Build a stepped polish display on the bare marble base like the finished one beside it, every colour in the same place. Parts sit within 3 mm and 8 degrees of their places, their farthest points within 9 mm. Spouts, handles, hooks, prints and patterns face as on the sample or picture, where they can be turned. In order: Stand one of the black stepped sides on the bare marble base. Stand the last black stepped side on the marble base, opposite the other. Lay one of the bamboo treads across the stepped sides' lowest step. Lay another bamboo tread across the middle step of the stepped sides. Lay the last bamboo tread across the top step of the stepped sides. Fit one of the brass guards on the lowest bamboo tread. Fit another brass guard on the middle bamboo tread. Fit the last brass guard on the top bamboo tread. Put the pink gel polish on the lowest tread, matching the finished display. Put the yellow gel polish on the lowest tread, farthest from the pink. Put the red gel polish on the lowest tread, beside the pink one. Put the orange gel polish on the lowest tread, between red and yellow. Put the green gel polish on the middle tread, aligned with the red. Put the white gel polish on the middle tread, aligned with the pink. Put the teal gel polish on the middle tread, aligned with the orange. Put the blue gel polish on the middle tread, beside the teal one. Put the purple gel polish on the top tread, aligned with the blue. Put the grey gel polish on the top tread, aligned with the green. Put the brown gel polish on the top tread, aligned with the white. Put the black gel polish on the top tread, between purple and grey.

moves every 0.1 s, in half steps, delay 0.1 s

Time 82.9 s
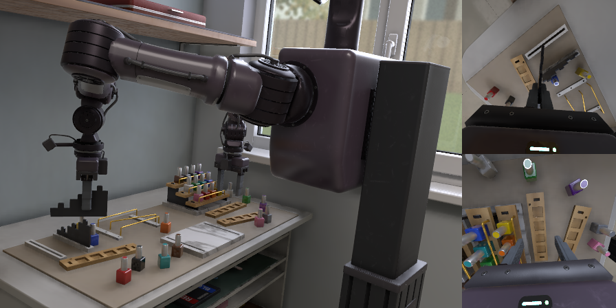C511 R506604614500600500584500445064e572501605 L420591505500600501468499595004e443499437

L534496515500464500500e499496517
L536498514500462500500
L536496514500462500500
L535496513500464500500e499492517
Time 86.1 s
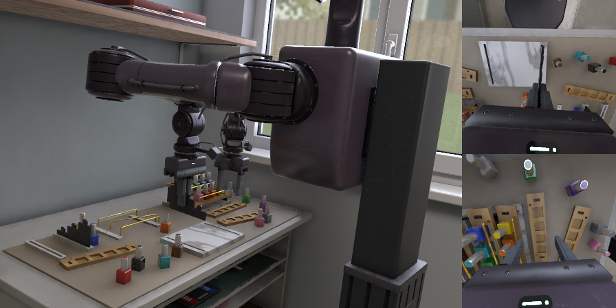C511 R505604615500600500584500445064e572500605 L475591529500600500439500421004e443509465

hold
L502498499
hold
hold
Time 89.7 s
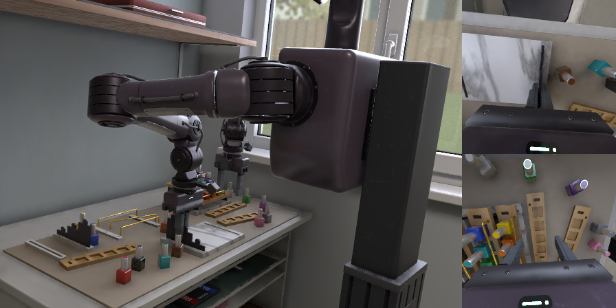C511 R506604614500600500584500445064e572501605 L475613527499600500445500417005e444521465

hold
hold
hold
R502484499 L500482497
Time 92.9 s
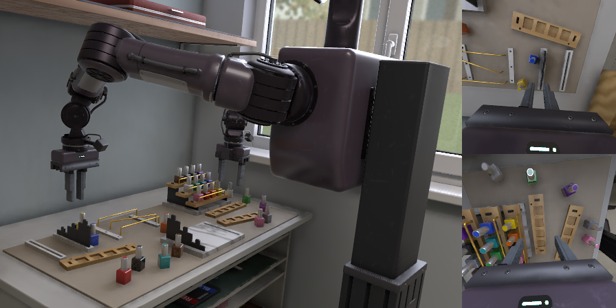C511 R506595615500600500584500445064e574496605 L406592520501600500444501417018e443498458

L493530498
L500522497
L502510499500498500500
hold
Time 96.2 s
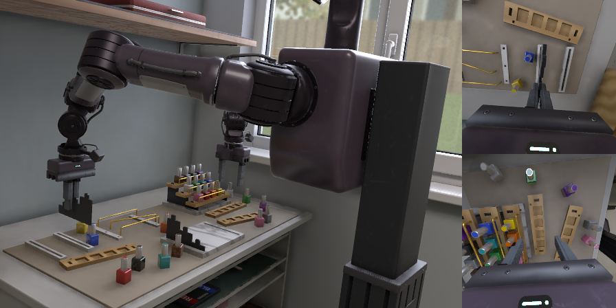C511 R506595614500600500584500445064e574497605 L405595519499600501442500418004e442502459

L529486509497524500500
L521494506500516500500
hold
hold
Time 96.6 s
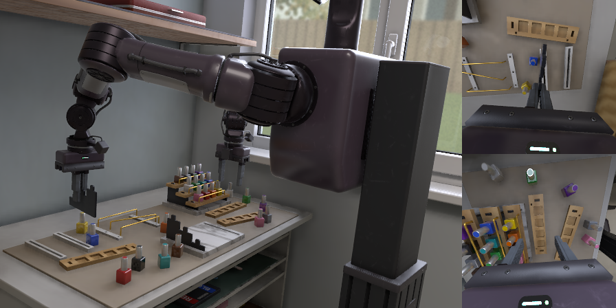C511 R506595615500600500584500445064e574496605 L409592521500600500432500427004e443498459

hold
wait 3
L502500499
hold
hold
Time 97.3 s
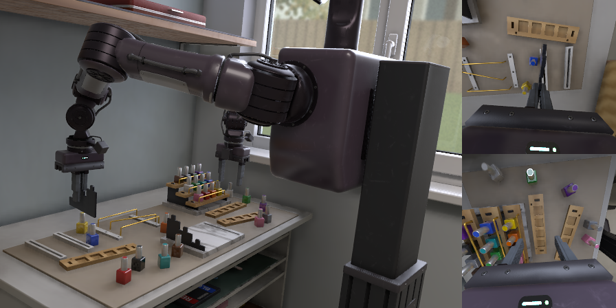C511 R506595614500600500584500445064e574496605 L409592521500600500432500427004e443498458

hold
L522498505500516500500
L539498511500534500500
L544498515498538501500
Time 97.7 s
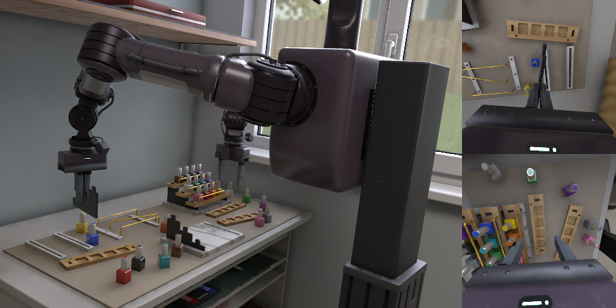C511 R506595614500600500584500445064e574496605 L412592522500600500426500433004e443498458

L546500513500538500500
L546500513500538500500e505486515
L543498513500538500500e505488515
L544498515500538500500e503494516
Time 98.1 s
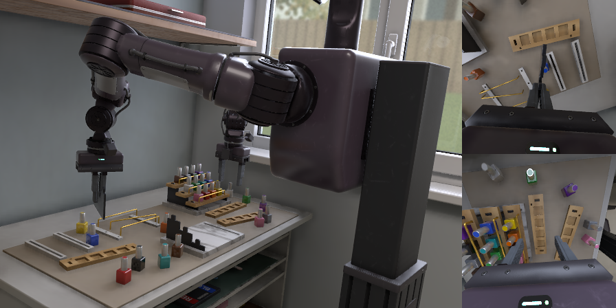C511 R506595614500600500584500445064e574496605 L421592526499600500409499458004e443496459

L544500515500538500500e503496516
L544498515500538500500e504494517
L543500513500538500500e504494517
L543500513500538500500
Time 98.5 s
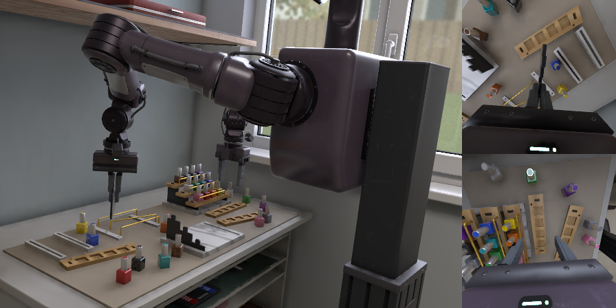C511 R506595614500600500584500445064e574496605 L431592529499600500401499486004e444494461

L544500512499536498500
L546498513500536500500
L544498515502538499500
L543500513502538499500
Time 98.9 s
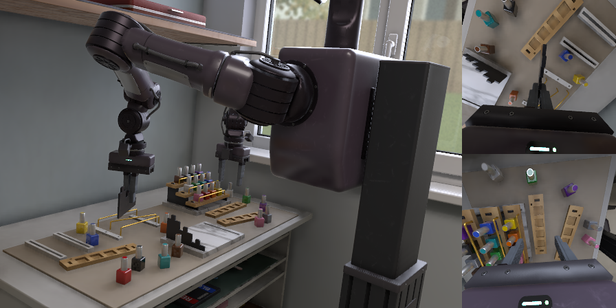C511 R506595615500600500584500445064e574496605 L440593532499600500401499515004e445493464

L543500513500538500500
L543498513500538500500e511488528
L543498513500538500500
L543500513500538500500
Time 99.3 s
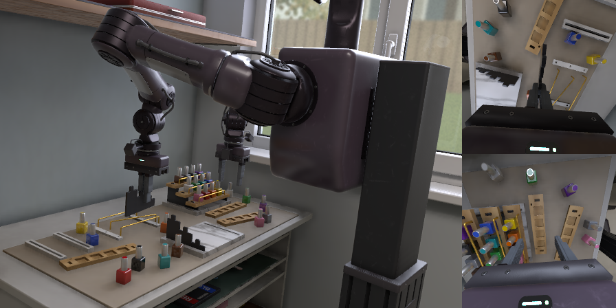C511 R506595615500600500584500445064e574496605 L449593536500600500410500543004e446491468

L543500513500538500500
L543498513500538500500
L544498515500538500500
L543500513500536500500
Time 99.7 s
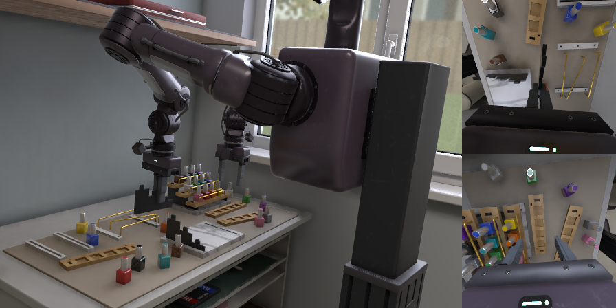C511 R506595615500600500584500445064e574496605 L459593539500600500426500568004e448489473

L543500513500536500500
L543500513500538500500
L543500513500538500500e516488528
L543500513500538500500
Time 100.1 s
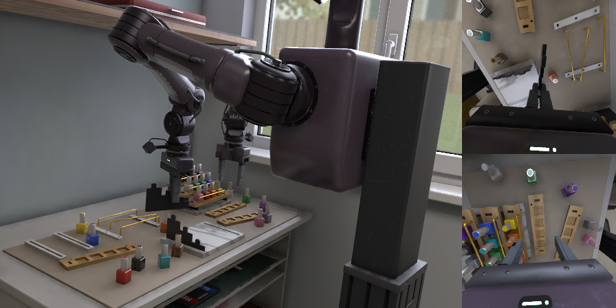C511 R506595615500600500584500445064e574496605 L467593542500600500446500584004e451488478

L543498513500538500500
L543498513502538499500
L542500512502538499500
L542500512500536500500
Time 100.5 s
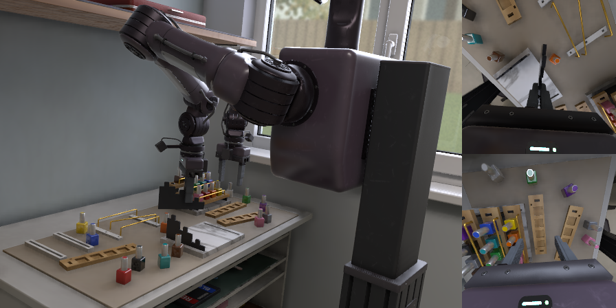C511 R506595615500600500584500445064e574496605 L478593546500600500476500597004e455486484

L543498513500538500500
L543498513500538500500
L542500512500538500500e526492530
L542500512500538500500e530490532
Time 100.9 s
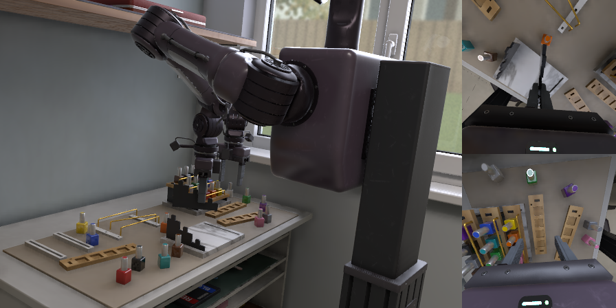C511 R506595615500600500584500445064e574496605 L487594549500600500505500600004e459485490

L543500513500536500500
L543500513502536499500
L542500512502538499500
L538504510501536502500
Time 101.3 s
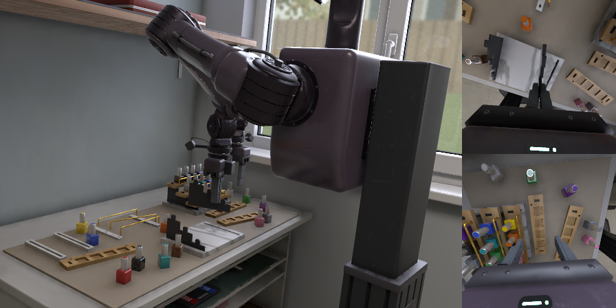C511 R506595615500600500584500445064e574496605 L497594552500600500534500594004e466483497

L533514511501530502500
L526532509500522500500
L517548504500516500500
L509550498
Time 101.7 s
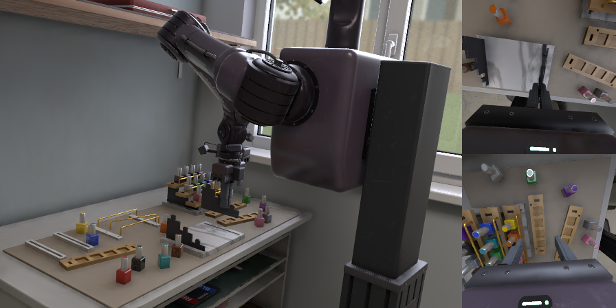C511 R506595615500600500584500445064e574496605 L504599555499600500553501585004e471485503

L503540497502502499500
L500526497
L500512497
L500504497
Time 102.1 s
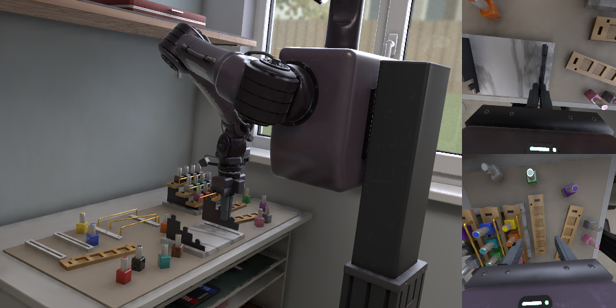C511 R506595615500600500584500445064e574496605 L504608555500600500555500584004e472491506

hold
hold
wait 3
L499498496
hold
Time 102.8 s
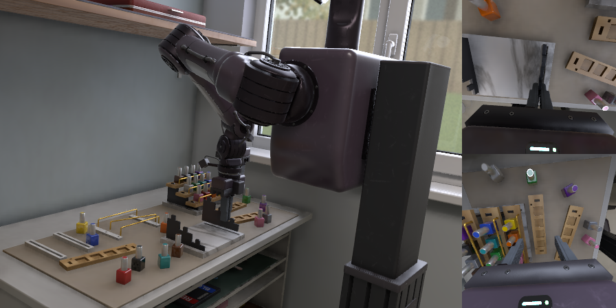C511 R506595615500600500584500445064e574496605 L504608555500600500555500584004e472491506

hold
L500498497500502500500
hold
hold
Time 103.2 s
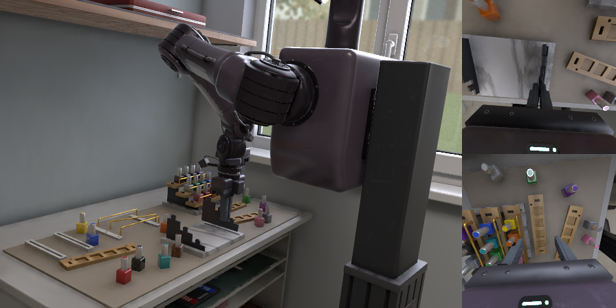C511 R506595615500600500584500445064e574496605 L504608555500600500555500583004e471491506

L505500503
L508504509
L508508509e502522509
L504512505e495526504
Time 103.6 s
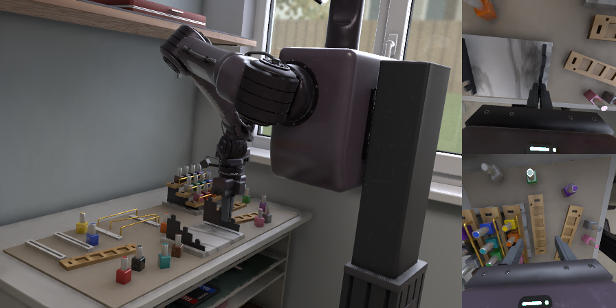C511 R506595615500600500584500445064e574496605 L505609557500600500555500583004e473492507

L500514500e498522504
L500514497
L500512497
L500512497
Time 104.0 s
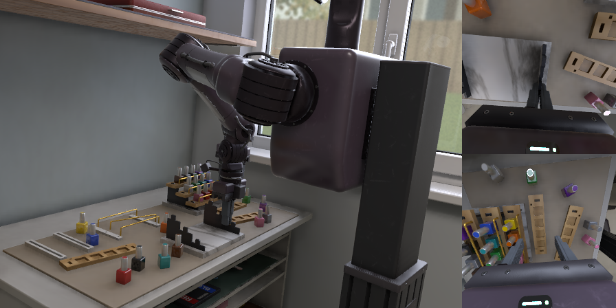C511 R506595615500600500584500445064e574496605 L505612557500600500555500583004e472496507

L500506497
hold
hold
L500500497501500502514
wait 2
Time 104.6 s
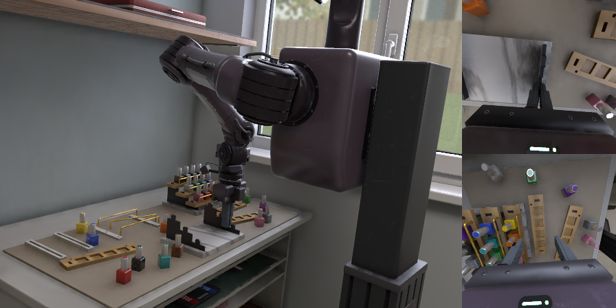C511 R506595615500600500584500445064e574496605 L505613557500600500555500583004e472497508

hold
hold
hold
R505516493 L500478497
R508538491 L500456497
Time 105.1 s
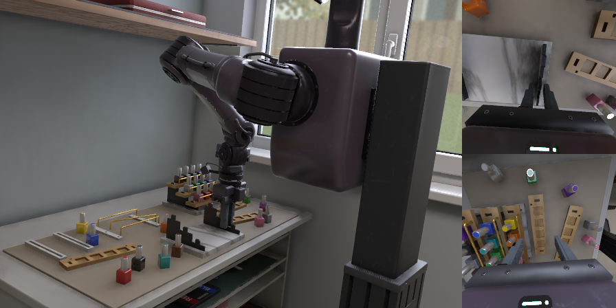C511 R506595615500600500584500445064e574496605 L505613557500600500555500583018e472498508

R509556489 L500432497
R506564492 L496420493500498500500
R505556493 L487430485500492500500
R502540496 L476450478500486500535
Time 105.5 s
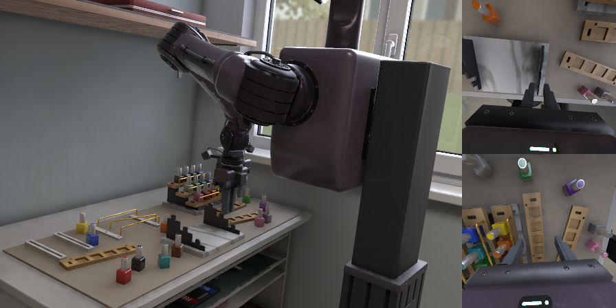C511 R507607613500600500584500445064e573502606 L505600557499600500555500584018e470489504

R499524496 L460474466499480498500e472482464
R500512497 L445492455499472498500
L436500447500466500500
R500500497 L433504444500462500500
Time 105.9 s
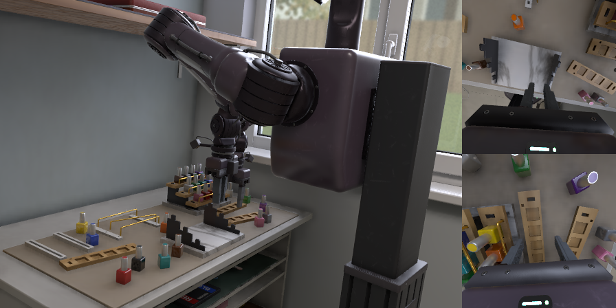C511 R507613613500600500584500445064e571506606 L496593550500600500541500591026e463484495

L431504444500462500500
R502498499 L429502442500462500500e464500436
L429500442500462500500
L431500444498464501500
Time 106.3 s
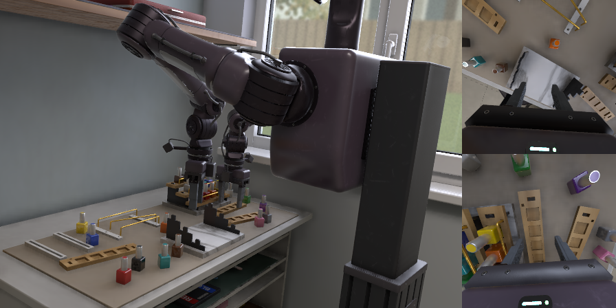C511 R507614613500600500584500445064e572506606 L481594538500600500513500599053e453485481

L432502442498464501500
L429504442500462500500
L429502442500462500500
L431502444500462500500e481522429
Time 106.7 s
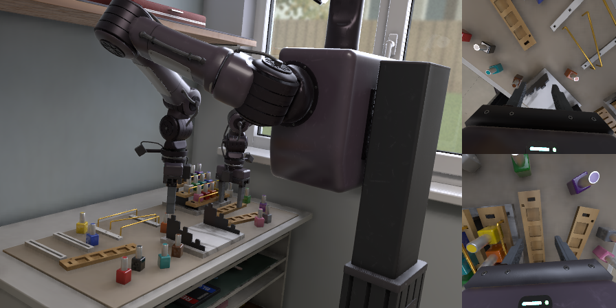C511 R507614613500600500584500445064e572506606 L465595526500600500484500599053e447487465

L431502444500462500500e485524431
L432502442500462500500e489528433
L431500444500462503500e492532436
L433502444498464501500
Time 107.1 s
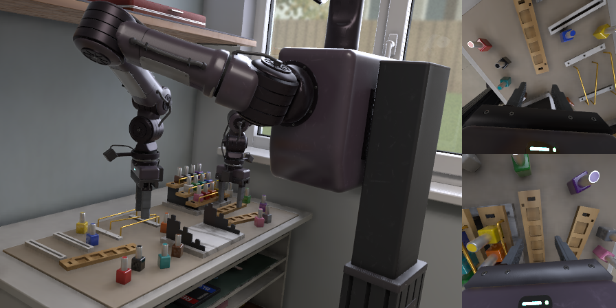C511 R507614613500600500584500445064e572506606 L449595514500600500456500590053e444491448

L440508449500468500500
L448516458500472500500
L460534469498478501500
L475550480498484501500e495536497
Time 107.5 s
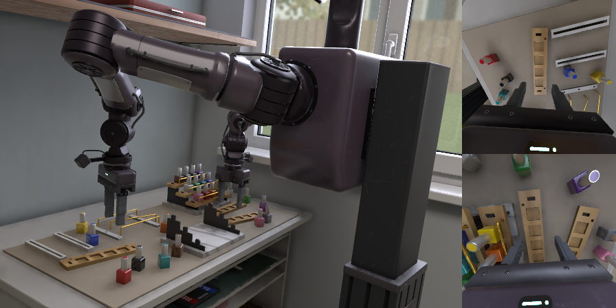C511 R507614613500600500584500445064e572506606 L435597503500600500435500576053e443496436

L488550489
L498540494
L502524499501500502500
L502512499
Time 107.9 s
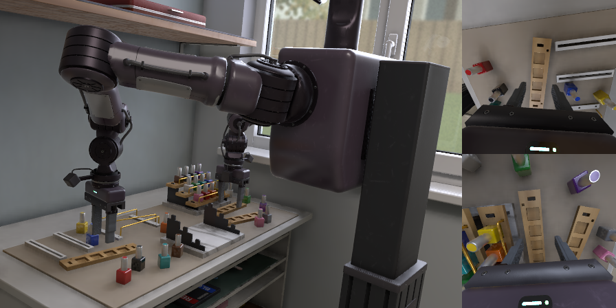C511 R507614613500600500584500445064e572506606 L431608500500600500430500571053e443503436

L502504499
hold
L503498500
hold
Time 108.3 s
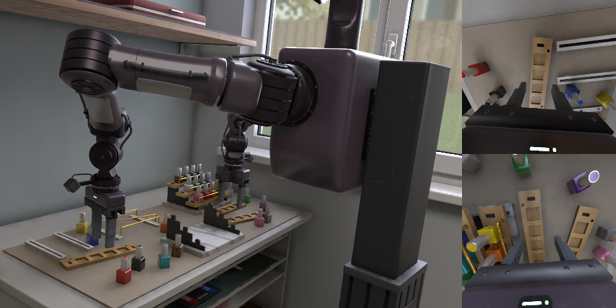C511 R507614613500600500584500445064e572506606 L431610500500600500429500571053e442503436

hold
hold
L503498500
hold
L503498500
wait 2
R503506500
R503514500
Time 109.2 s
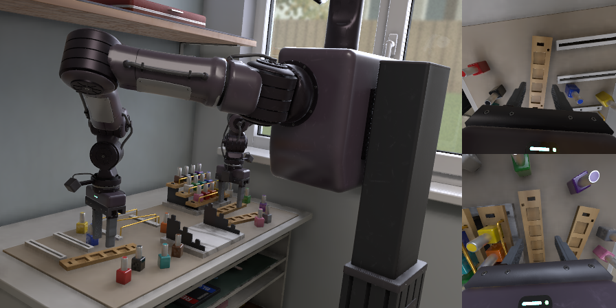C511 R507614613500600500584500445064e572506606 L431610501500600500430500571053e442503437

R504518499
R504518499
R502516499
R500510500
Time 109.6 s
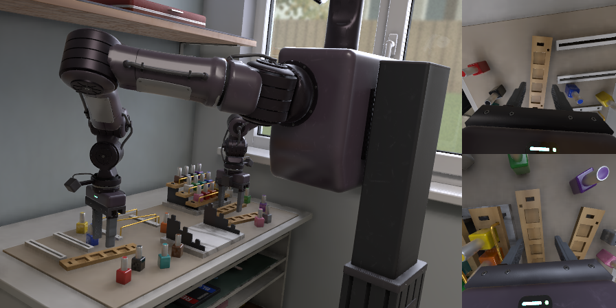C511 R508618613500600500584500445064e571508605 L431610501500600500430500571053e442503437

R502504499
hold
R503498497500500500472
hold
hold
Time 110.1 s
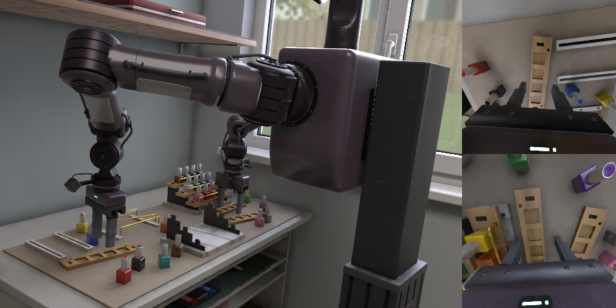C511 R507619613500600500584500445064e570509605 L431610501500600500430500571053e442503437

hold
R503500500
hold
hold
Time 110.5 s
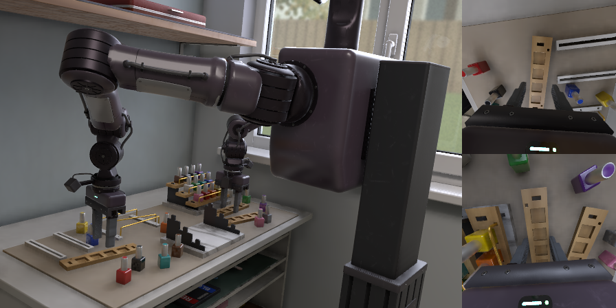C511 R507619613500600500584500445041e570509605 L431610501500600500430500571053e442503437

hold
hold
R502480499
R502458499e503476500
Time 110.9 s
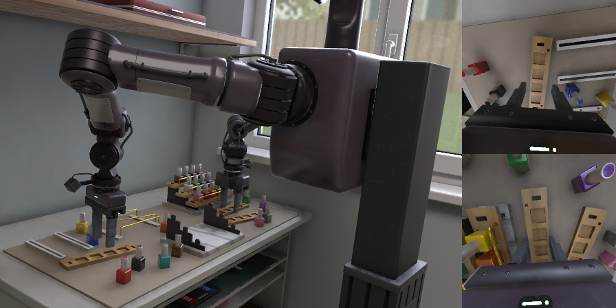C511 R507619613500600500584500445041e570509605 L431610501500600500430500571053e442503437

R502432499e504462499
R503416497500498500500
R501424492500492500500
R501446486499486498500
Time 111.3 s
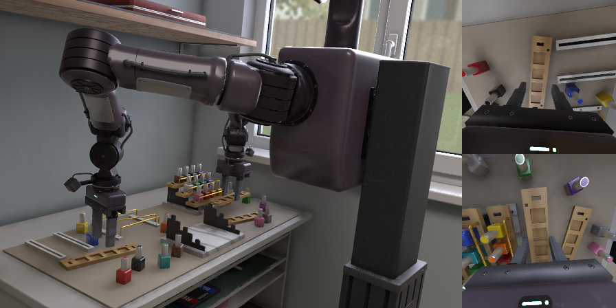C511 R507606613500600500584500446041e574501606 L431610501500600500430500571053e442503437

R499468480499478498500
R499486477500472500500
R500494484500480500500
hold
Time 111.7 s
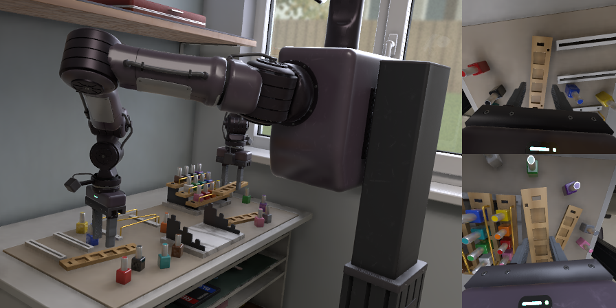C511 R507598609500600500591500460041e575497605 L431610501500600500430500571053e442503437

R503498497
hold
R502498496501498502500
R501496486501484502500
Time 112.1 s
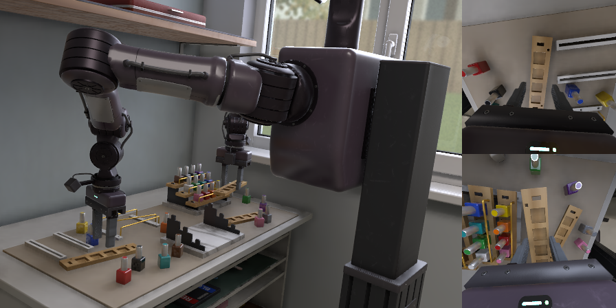C511 R507597608500600500593500463041e575497605 L431610501500600500430500571053e442503437

R499494472500470500500
R498494467500462500500
R498494467500462500500e486486493
R500494466500462500500
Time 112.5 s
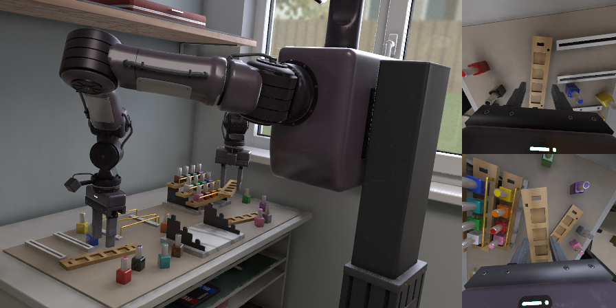C511 R506597603500600500599500485041e574496605 L431610501500600500430500571053e442503437

R500494466500462500500
R498492467500462500500
R498494467500462500500
R500494466498462501500
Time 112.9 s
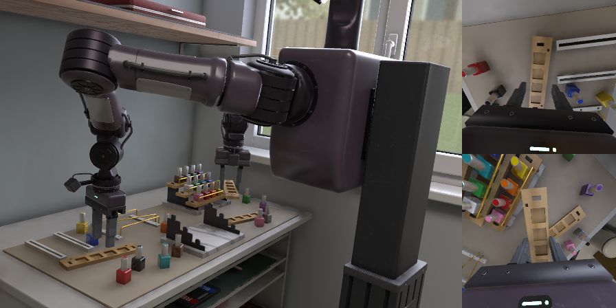C511 R505595595500600500599500514041e572493604 L431610501500600500430500571053e442503437

R500494466498462501500
R500494466500462500500
R498494467500462500500e478486490
R498492467500464500500
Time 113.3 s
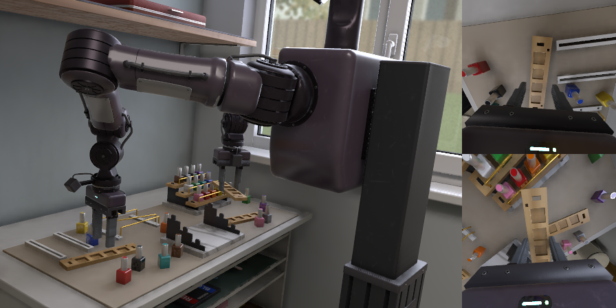C511 R505594588500600500590500543041e570491603 L431610501500600500430500571053e442503437

R498492467500464500500
R500494466500462500500
R500494466500462500500
R498494467500462500500 L503498500
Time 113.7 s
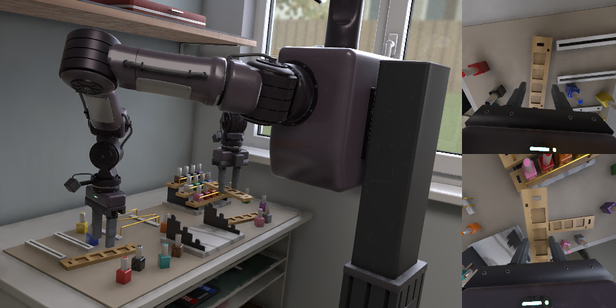C511 R504593581500600500574500567041e567488601 L431610501500600500430500571053e442503437

R498494467500462500500
R501494467500462500500
R501492467498462501500
R498492467498462501500
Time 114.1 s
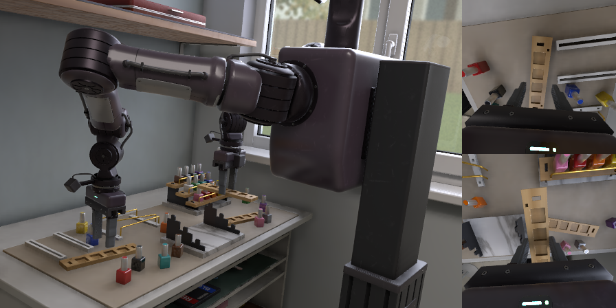C511 R503592573500600500551500586041e563486599 L431610501500600500430500571053e442503437

R498494467500462500500e479486484
R498494467500462500500e477484483
R501494467500464500500
R501494467500464500500
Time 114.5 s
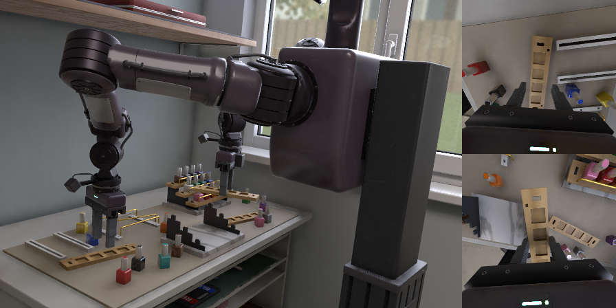C511 R502591566500600500524500597041e560483596 L431610501500600500430500571053e442503437

R500494469500462500500
R498494467500462500500
R500494466500462500500
R501494467500462500500
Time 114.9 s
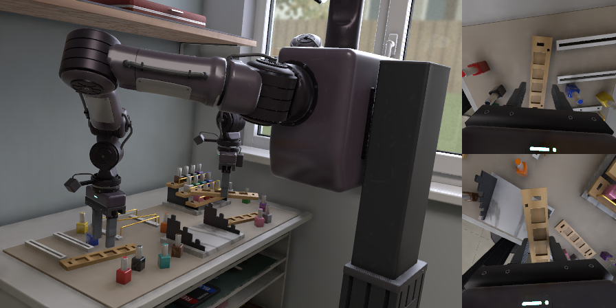C511 R502590559500600500495500600041e556481593 L431610501500600500430500571053e442503437

R500492469498462501500
R500492469498462501500
R498494467500462500500
R500494466500462500500e479484476
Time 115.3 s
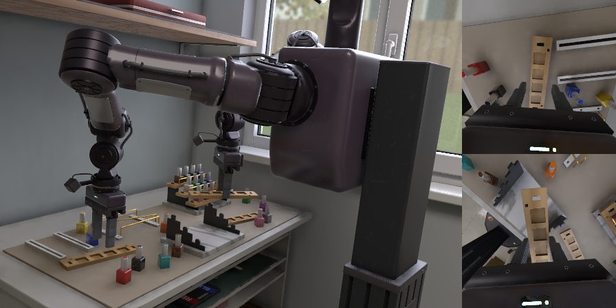C511 R501589552500600500466500594041e552479590 L431610501500600500430500571053e442503437

R500494466500462500500e480486477
R500494469500462500500e483492480
R500494469500464500500e483492480
R500496469500464500500
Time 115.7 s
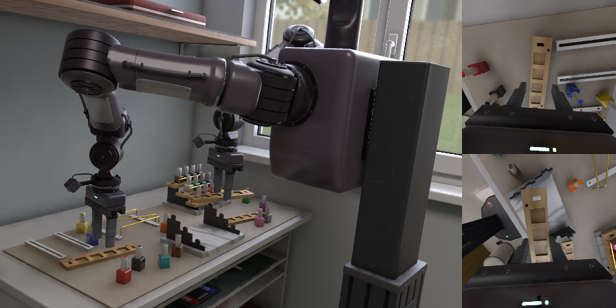C511 R500588544500600500440500580041e548476585 L431610500500600500430500571053e442503437

R500500469498464501500
R501514473498468501500
R502534477500474500500
R500556484500482500500
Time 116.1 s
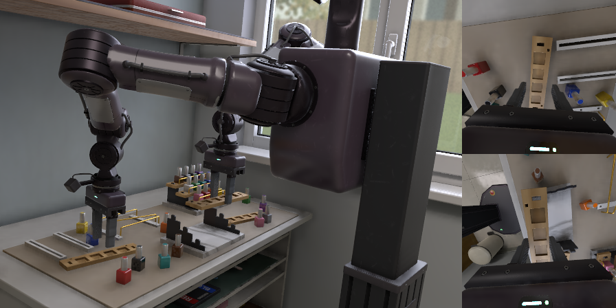C511 R500590538500600500421500562041e544475581 L431610501500600500430500571053e442503437

R501570489500488500500
R503562495
R504544499
R503524500500500503500
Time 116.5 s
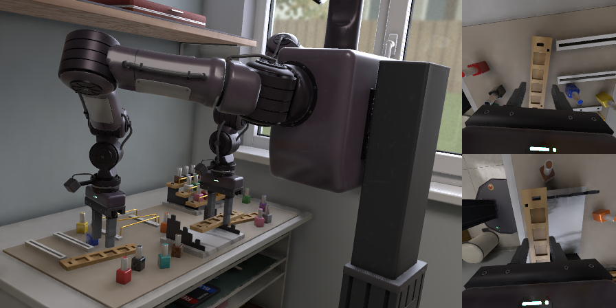C511 R499604536501600500417501556041e537484578 L431610501500600500430500571053e442503437

R503512500
R503504500
hold
hold
